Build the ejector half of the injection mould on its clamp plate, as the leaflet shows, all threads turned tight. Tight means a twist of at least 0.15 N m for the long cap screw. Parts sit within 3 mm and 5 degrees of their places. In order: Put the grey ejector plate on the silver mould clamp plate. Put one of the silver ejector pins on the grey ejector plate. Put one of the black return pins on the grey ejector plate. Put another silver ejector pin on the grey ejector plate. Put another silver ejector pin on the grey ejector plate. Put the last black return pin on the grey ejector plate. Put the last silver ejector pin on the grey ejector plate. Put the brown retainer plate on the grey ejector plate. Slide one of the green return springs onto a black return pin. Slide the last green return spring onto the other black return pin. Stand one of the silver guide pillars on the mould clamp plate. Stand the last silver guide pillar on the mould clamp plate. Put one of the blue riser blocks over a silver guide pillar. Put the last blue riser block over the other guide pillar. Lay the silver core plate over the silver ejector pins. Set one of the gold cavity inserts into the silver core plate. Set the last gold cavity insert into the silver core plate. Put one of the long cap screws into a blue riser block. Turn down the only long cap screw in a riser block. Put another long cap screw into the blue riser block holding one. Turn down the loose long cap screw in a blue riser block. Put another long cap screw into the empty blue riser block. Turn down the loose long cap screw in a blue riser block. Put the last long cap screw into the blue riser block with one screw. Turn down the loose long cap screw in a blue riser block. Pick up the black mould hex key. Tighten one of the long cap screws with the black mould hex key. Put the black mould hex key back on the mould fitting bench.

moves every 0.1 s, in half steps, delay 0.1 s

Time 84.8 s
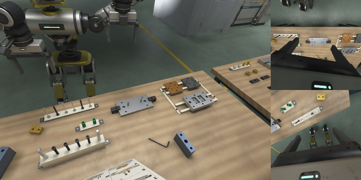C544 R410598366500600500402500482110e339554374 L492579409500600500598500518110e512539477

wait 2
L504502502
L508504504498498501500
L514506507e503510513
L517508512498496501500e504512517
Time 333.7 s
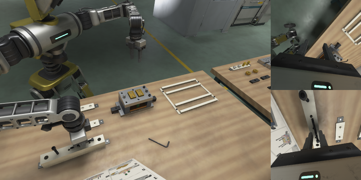C544 R459645315499600500456500590021e390581298 L512619430511599487565483426029e496571507

L505464370461584480500
R500504500500500500479 L501462368457586486500
R500500500 L499462372455584493500
L498464380458580499500
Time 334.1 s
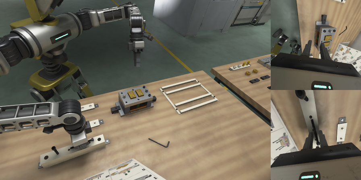C544 R459647315500600500456500590013e390582298 L513613406507591458516457411029e500572500

L496468397464570503500
L494474417469558507500e518526434
L494482443478540508500
R500498500 L497488464485526504500
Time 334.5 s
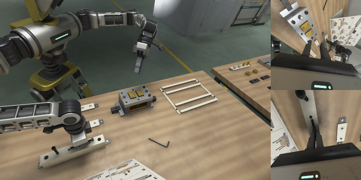C544 R459647315499600500456500590005e390582298 L512606384478576439475435428029e505578486

R501484502 L499494483
R508466506500498497500
R521452522505492491500 L500500500500500500500
R537446542509486485500
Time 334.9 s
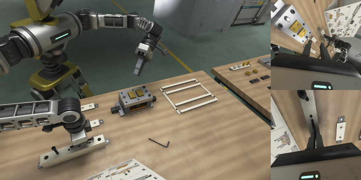C544 R460643316501600500455500589005e390580298 L511604379469572438468430436029e506580480

R557450564514478479500
R575456583518472472500e536492507 L501500502
R583462592524468470500e543498509
R586462595526466469500e549500512
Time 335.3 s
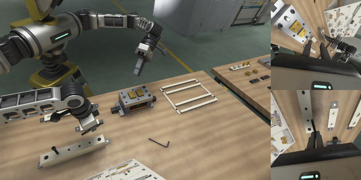C544 R474632331517598513440500580005e398579299 L511604379469572438468430436029e506580480

R584464597529466469500
R583464598531466472500
R578464596531468475500
R575466591529470476500
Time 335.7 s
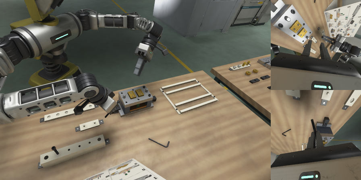C544 R491625351530587539422499562005e410582303 L511604379469572438468430436029e506580480

R563470577526474481500
R551474562523480487500
R535482543518486490500
R523488528511490494500
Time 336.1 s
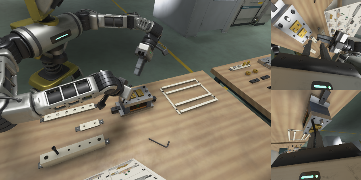C544 R503619365531576557413499549005e419585308 L511604379469572438468431436029e506580480

R511496514505496496500
R504498505
hold
hold
